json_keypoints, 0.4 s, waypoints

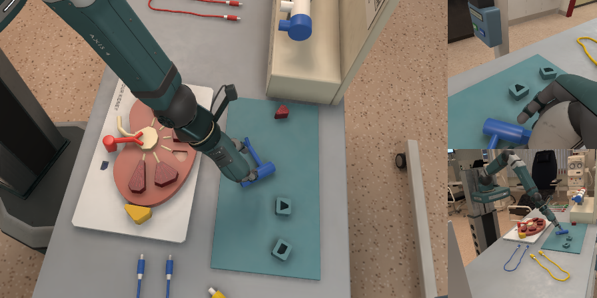R 716 89 927, 23 53 -81, 75 -63 -20, 22, tips 15 21 124, 15 73 125, 7 44 74. Camera 779 -253 1664, -15 42 -90, 90 44 5
{"arm": {"points": [688.6, 24.4, 1024.4, 699.9, 101.7, 930.9, 731.5, 75.3, 922.3], "thumb": [15.1, 21.2, 124.3], "index": [15.2, 72.5, 125.4], "middle": [6.6, 43.9, 74.0]}}

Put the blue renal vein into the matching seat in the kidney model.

{"arm": {"points": [703.1, 22.5, 978.9, 723.5, 103.4, 890.2, 753.5, 75.7, 881.6], "thumb": [15.2, 21.5, 124.3], "index": [15.2, 72.6, 125.4], "middle": [6.6, 43.4, 73.3]}}
